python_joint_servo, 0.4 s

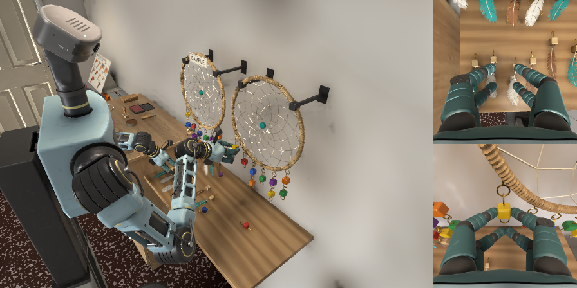R joints 23 9 -53 114 -21 -73 136, 528 25 290, 89 17 -42, 19 -98 0, 16, tips 19 -17 131, 19 16 131, -19 7 128, -19 -7 128. L joints -38 38 -5 135 3 -65 133, 348 287 98, 53 10 -84, 15 -99 -2, 29, tips 19 23 131, 19 -23 131, -19 -22 131, -19 22 131. Torso joints 866. Base. Camera 100 -715 874, 37 76 -54, 90 -44 -1
right.servo_j([0.403, 0.158, -0.920, 1.990, -0.371, -1.282, 2.380])
right.gripper.move(0.016)
right.move_thumb(0.019, -0.017, 0.131)
right.move_index(0.019, 0.016, 0.131)
right.move_middle(-0.019, 0.007, 0.128)
right.move_ring(-0.019, -0.007, 0.128)
left.servo_j([-0.657, 0.665, -0.095, 2.362, 0.051, -1.128, 2.326])
left.gripper.move(0.029)
left.move_thumb(0.019, 0.023, 0.131)
left.move_index(0.019, -0.023, 0.131)
left.move_middle(-0.019, -0.022, 0.131)
left.move_ring(-0.019, 0.022, 0.131)
torso.move(0.866)
base.move(0.000, 0.000, 0.000)

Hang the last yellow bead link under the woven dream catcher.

right.servo_j([0.390, 0.180, -0.944, 2.033, -0.382, -1.309, 2.397])
right.gripper.move(0.032)
right.move_thumb(0.019, -0.027, 0.131)
right.move_index(0.019, 0.026, 0.131)
right.move_middle(-0.019, 0.021, 0.130)
right.move_ring(-0.019, -0.021, 0.130)
left.servo_j([-0.659, 0.665, -0.094, 2.365, 0.050, -1.129, 2.326])
left.move_thumb(0.019, 0.022, 0.132)
left.move_middle(-0.019, -0.023, 0.131)
left.move_ring(-0.019, 0.023, 0.131)
